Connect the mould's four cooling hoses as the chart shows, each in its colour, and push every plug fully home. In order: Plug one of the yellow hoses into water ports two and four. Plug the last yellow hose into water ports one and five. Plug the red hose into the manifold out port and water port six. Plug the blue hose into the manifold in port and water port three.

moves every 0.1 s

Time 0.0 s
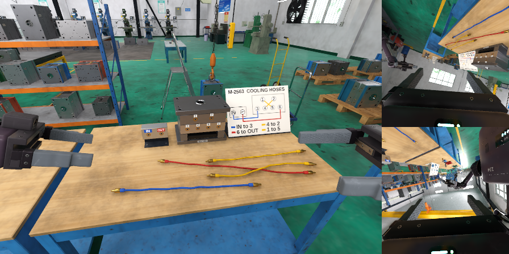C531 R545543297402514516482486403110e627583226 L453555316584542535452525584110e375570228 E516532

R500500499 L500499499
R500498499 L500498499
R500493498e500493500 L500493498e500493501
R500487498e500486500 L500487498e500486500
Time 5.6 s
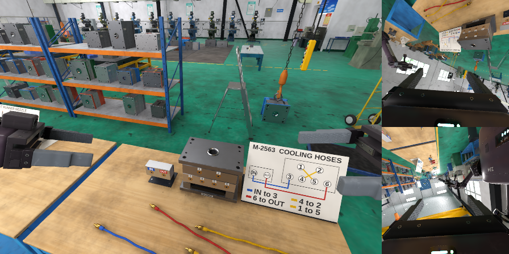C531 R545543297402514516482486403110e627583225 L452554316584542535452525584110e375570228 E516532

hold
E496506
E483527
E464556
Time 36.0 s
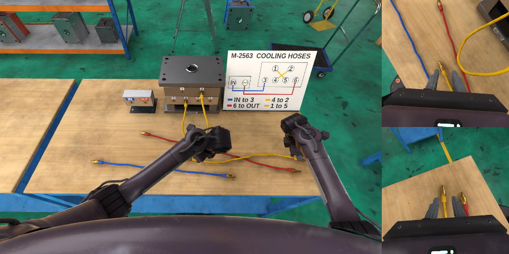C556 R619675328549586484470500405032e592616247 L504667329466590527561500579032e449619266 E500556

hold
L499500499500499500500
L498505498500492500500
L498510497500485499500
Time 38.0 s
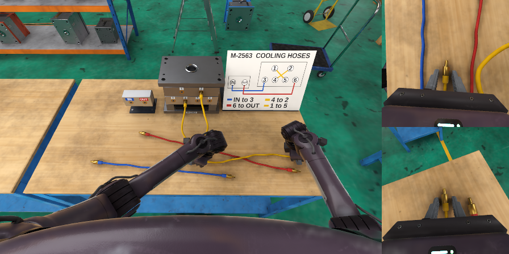C556 R624687328549586484470500405031e592615249 L500687328459591508520500598032e454617269 E500556

R500502499 L498502499
hold
hold
R500502498500500500468 L499502499500500500469
hold
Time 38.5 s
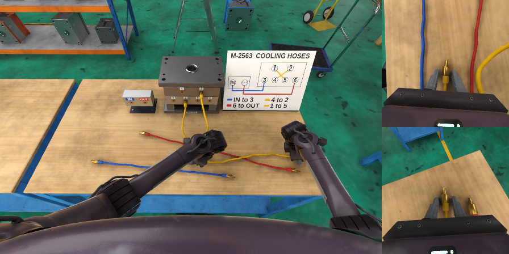C556 R624687328549586485471500404032e593615250 L500687329459591508520500598032e454617270 E500556

hold
hold
hold
hold
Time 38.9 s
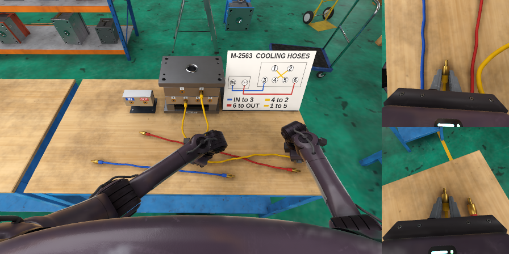C556 R624687328549586485471500404017e593615250 L500687329459591508520500598017e454617270 E500556

R499499500 L500496500
R498493500 L503486499
R495483501 L507471499501503500500
R491474501500499500500 L508458498503507501500
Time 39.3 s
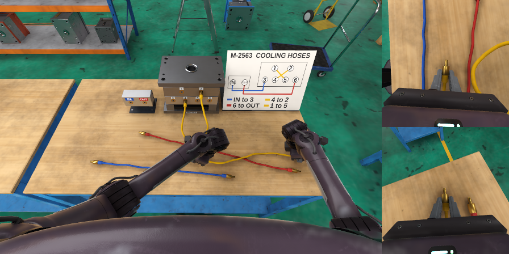C556 R623684328549586485471500404017e592615248 L502681328459591510522500598017e453617268 E500556

R487469502500497500500 L506454499506513501500
R484467504500494500500 L503459501508519501500
R481467508500491500500 L501464503509522501500e482500502
R478467511500487499500 L501467506510523499500e479499503
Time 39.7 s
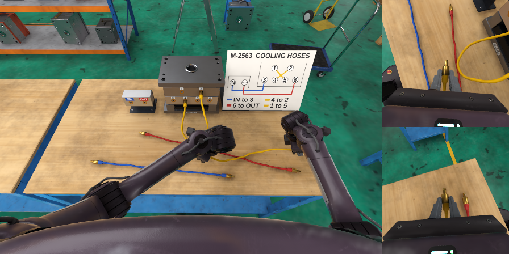C556 R618672330550586489478500402017e591616246 L504665329462588527543491590017e446618268 E500556

R476468512500484499500 L500470508510523497500e475498503
R475468512500483500500 L498472512509523495500
R473470513500483500500 L496475517508523493500
R472473514500483500500 L493479523508523492500
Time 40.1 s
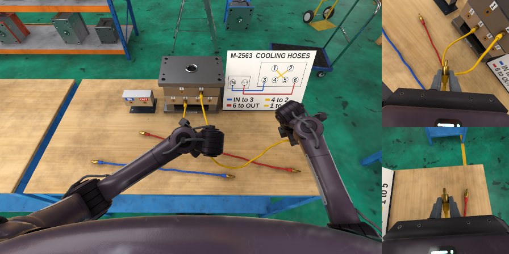C556 R606656337552586504506501400017e590617246 L504650335485584553573473563017e433617270 E500556

R472478514500483500500 L490483529506523491500
R472482514500482500500 L488487535505523490500
R472485514500482500500 L487489537503523489500
R471488514500482500500e489503510 L486489538502523488500e470480508
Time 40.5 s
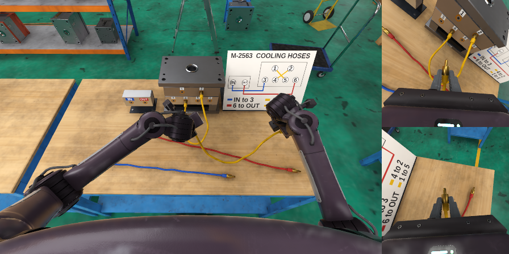C556 R594648343549586517533500405017e587618249 L500644350517579559585458532017e417610273 E500556

R471491513500482500500e490502510 L487491538500523488500e477480511
R471492514500483500500 L487494538498523488500
R471495514500482500500 L495503535497519490500
R471497513500482500500 L508516530498513493500
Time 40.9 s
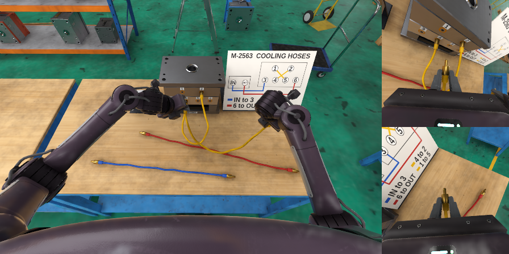C556 R581645350543585530557500418017e585619252 L496643366548575546583444504017e412603279 E500556

R471498513500482501500 L519526524499507496500
R472498513500482501500 L523530517
R472499512500483500500 L523531514
R473499511500484500500 L522531513
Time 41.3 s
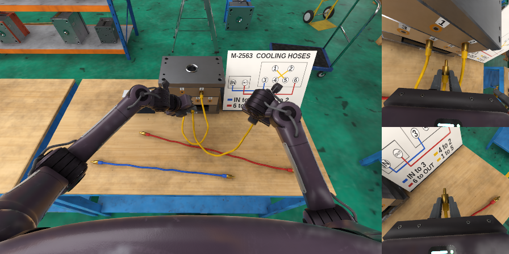C556 R568645356533586540577500437017e582618255 L504656375554573541581441499017e423603284 E500556

R478499509500487500500 L517524514
R484499506500491500500 L510514516
R490499503500494501500 L504506513
L500501506
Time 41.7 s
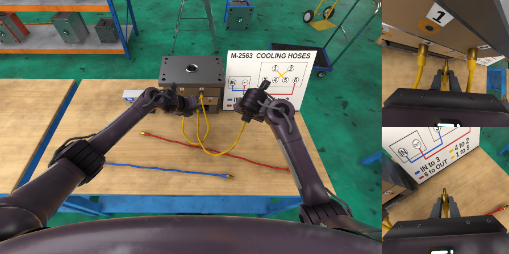C556 R561645359526586544586500449017e580618257 L510663382554573542581441500017e432601289 E500556

R498499499 L499499500
hold
hold
hold
hold
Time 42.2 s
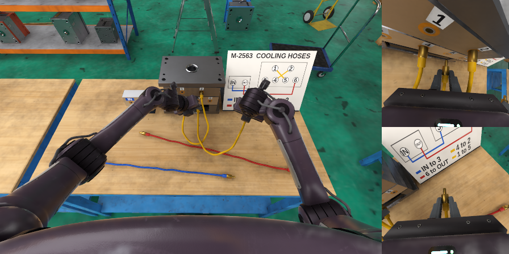C556 R561645360526586544586500450017e580618258 L510663383553573542581441500017e433601289 E500556

hold
hold
L499499499
L499499501
L500498502
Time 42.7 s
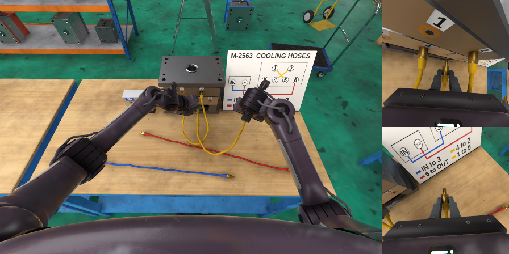C556 R561645360526586544586500450017e580618258 L510663384553573542581441500017e433601290 E500556

L500498502
L499498502
L499498503
L500498503500501500500
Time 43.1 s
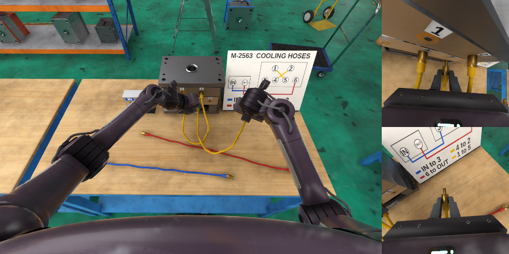C556 R561645360526586544586500450017e580618258 L510663385553574542581441500017e434600291 E500556

L500499503
L499499504
L499499504
L500498504
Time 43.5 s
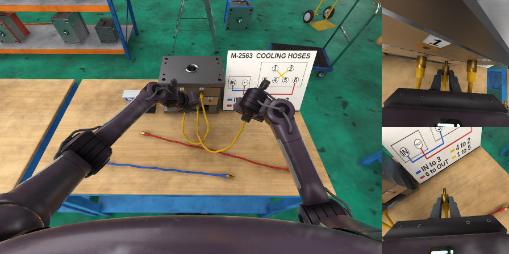C556 R561645360526586544586500450017e580618258 L510663387553574541581442499017e437598293 E500556

L500499504
L500499505
L500499507
L500499507
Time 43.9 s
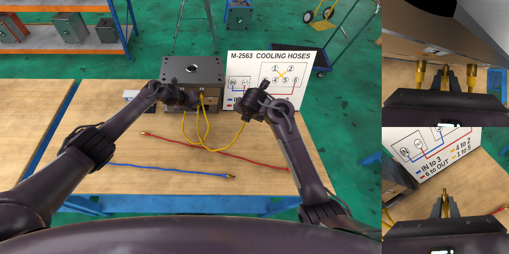C556 R561645360526586544586500450017e580618258 L510663390554574541581441499017e439596295 E500556

L499498507
L499498509
L499498511
L500500500500500500500
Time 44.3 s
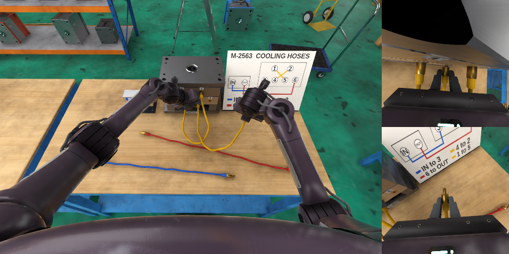C556 R561645361526586544586500450017e580618259 L510663392554574539581442499017e442594298 E500556

L499499499501499500500
hold
hold
hold
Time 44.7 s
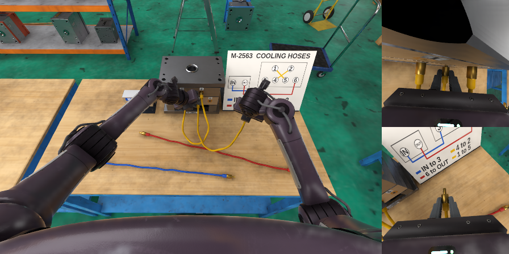C556 R561645360526586544586500450017e580618258 L510663390554574540581442499017e440595295 E500556

hold
L499498498501498499500
L499498497
hold
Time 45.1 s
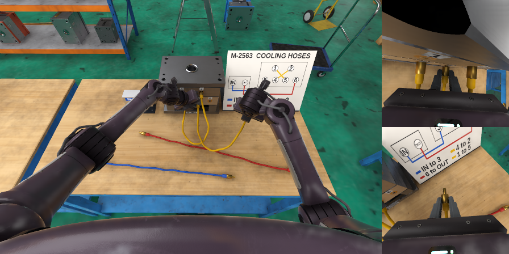C556 R561645360526586544586500450017e580618257 L510663390554574541581441500017e439596294 E500556

hold
hold
L499498499
L499498502
L499498504
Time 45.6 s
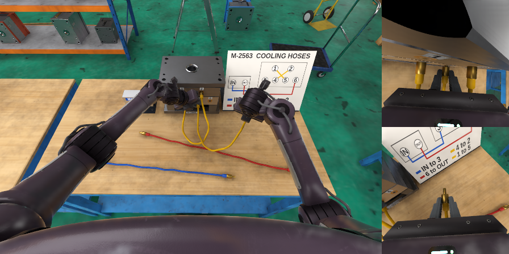C556 R561645360526586544586500450017e580618258 L510663391554574541581441500017e440596295 E500556

L499498506
L499498509
L499498511
L499498511
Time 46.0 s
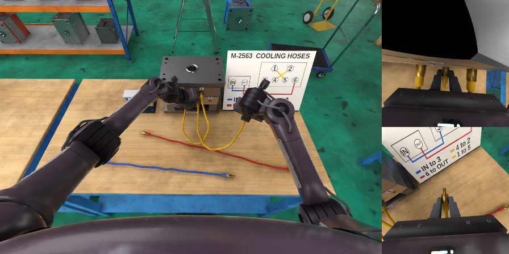C556 R561645361526586544586500450017e580618259 L510663393554574540581441500018e443593298 E500556

L499498512
L499498513
L499498512
L499500500500499500500
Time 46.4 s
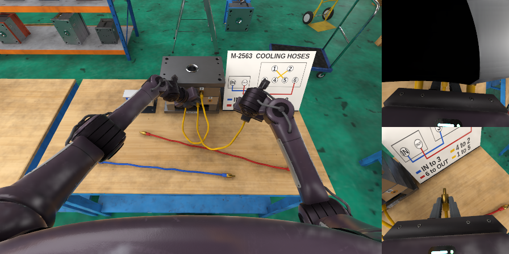C556 R561645361526586544586500450017e580618260 L510663395555574539581441499017e447590301 E500556

L499499500501498500500
L499499500501499500500
hold
hold
